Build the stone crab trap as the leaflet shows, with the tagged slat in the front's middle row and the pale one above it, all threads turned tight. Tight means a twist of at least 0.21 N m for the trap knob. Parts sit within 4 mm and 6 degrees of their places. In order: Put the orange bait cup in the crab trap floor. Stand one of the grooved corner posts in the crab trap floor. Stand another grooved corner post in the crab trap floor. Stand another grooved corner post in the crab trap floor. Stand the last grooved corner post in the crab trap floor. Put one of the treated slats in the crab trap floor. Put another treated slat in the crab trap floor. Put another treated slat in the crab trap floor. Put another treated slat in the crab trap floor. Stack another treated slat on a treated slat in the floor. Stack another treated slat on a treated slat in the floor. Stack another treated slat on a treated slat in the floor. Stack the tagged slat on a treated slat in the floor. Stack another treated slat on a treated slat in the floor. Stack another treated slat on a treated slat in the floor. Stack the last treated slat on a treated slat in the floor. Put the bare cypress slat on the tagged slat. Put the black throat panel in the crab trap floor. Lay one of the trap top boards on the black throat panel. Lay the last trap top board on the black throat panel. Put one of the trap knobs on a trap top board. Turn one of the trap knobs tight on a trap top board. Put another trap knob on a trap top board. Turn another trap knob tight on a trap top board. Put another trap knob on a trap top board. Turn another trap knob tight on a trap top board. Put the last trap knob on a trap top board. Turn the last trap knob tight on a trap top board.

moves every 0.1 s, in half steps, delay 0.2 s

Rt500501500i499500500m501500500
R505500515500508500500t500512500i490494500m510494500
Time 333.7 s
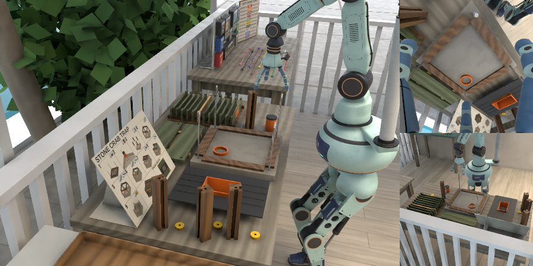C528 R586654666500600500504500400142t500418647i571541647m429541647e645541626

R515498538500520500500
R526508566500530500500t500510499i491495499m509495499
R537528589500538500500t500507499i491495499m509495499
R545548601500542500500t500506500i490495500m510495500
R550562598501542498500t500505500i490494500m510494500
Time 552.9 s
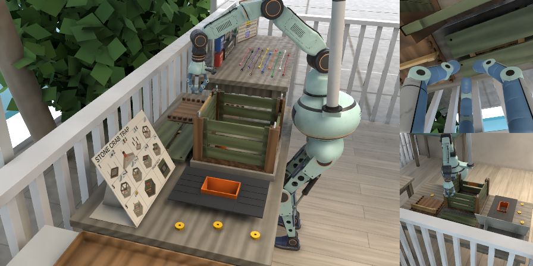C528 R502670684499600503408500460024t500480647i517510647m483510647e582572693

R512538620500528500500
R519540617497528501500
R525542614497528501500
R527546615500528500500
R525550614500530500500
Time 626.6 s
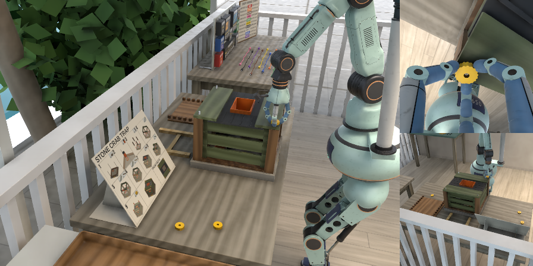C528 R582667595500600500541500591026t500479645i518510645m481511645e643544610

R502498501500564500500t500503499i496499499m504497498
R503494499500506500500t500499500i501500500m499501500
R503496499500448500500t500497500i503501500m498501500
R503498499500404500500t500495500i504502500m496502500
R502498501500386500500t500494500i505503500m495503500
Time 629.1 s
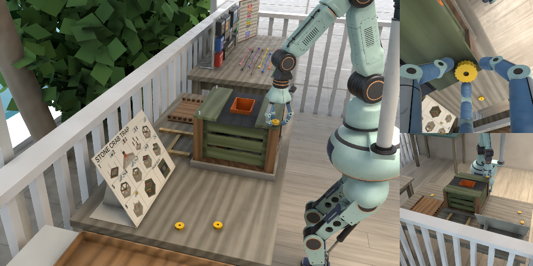C528 R582666595500600500529500404043t500471646i526515647m475515647e644544610

R500500500500384500500t500505501i494497500m506497500
R500500500500386500500t500511501i489494500m511494500
R500500500500390500500t500511501i489494500m511494500
R500500500500432500500t500509499i492495499
Rt500505497i494496496m507496496
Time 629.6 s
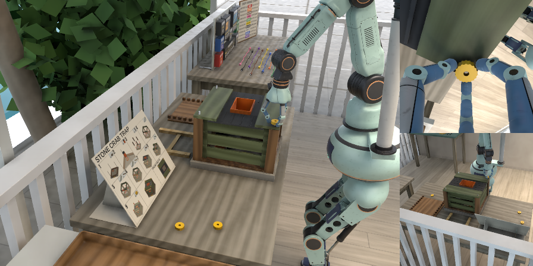C528 R582666595499600500598501482029t500477647i520512647m481511647e644544610

Rt500510494i487492492m514492492
Rt500514492i482489489m518490488
R500500500500508500500i483490490m517490490
R500500500499550497500
R500498500499594497500
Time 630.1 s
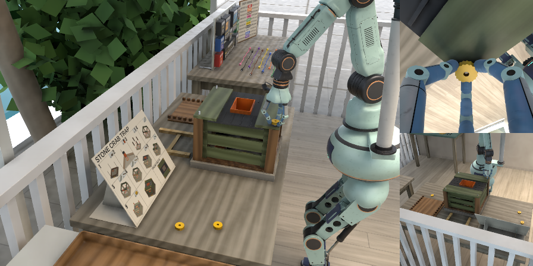C528 R582666595499600500600501501026t500478646i518510647m482510647e644544610

R500498500500612500500i483492491
R503498499502616501500
R501498498500616500500
R500498500500616500500
R500498500500618500500
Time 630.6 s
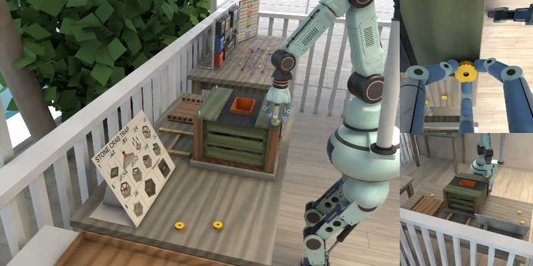C528 R582667595500600500562500421026t500478646i519509646m482511646e643544610

R500498500500618500500
R500498500500616500500
R500498500502618501500
R500498500502618501500
R500498500500618500500i482493491m515488491
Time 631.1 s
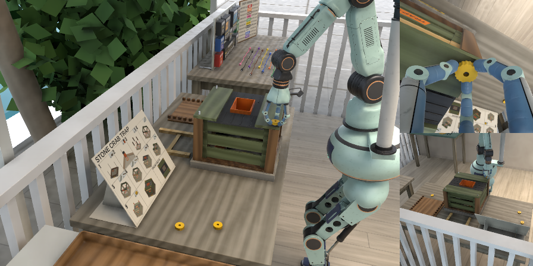C528 R582667595499600500457499410026t500479646i519510646m482511646e644544610

R502498501500618500500
R502498501500616500500
R500498500500618500500
R500498500500618500500
R500498500500616500500
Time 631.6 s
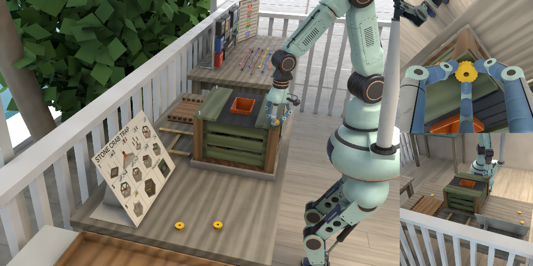C528 R582667595500600500400500499026t500479646i518510646m482510646e643544610

R502498501500616500500
R502498501502618501500
R502498501502618501500
R502498501500620500500
R502498501500616500500
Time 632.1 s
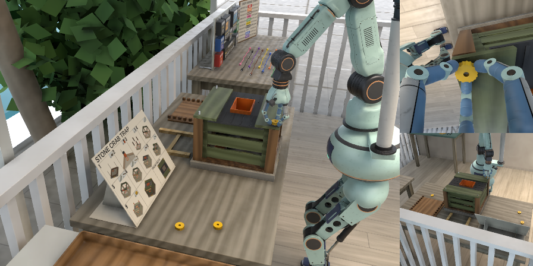C528 R582667595500600501456499590026t500479646i518510646m482510646e643544610

R502498501502616501500
R503498499502616501500
R503498499500616500500
R502498501500608500500t500510496i487494494m512491493
R503498499500564500500t500503499i495498498m504497498
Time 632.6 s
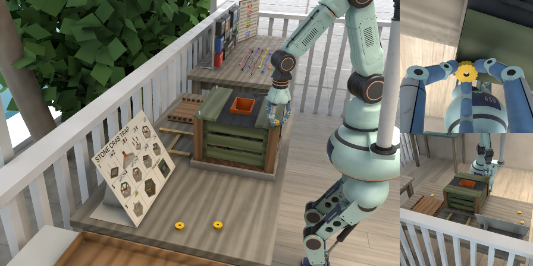C528 R582667595500600500561500579026t500479646i518510646m482510646e643544610

R503498499500508500500t500499500i501501500m499501500
R503500499500448500500t500497500i502502500m497502500
R503500499500404500500t500496500i504503500m495502500
R500500500500386500500t500494500i506504500m493504500
R500500500500382500500t500496500i505503500m495503500
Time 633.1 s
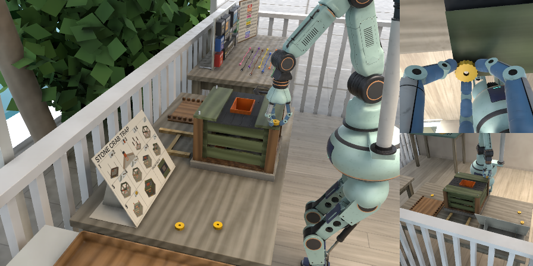C528 R583667595501600500570500571031t500475647i521512647m480511647e643544610

R500500500500384500500
R500500500500382500500i501500500
R500500500498382499500
R500500500498384499500
R500500500500384500500
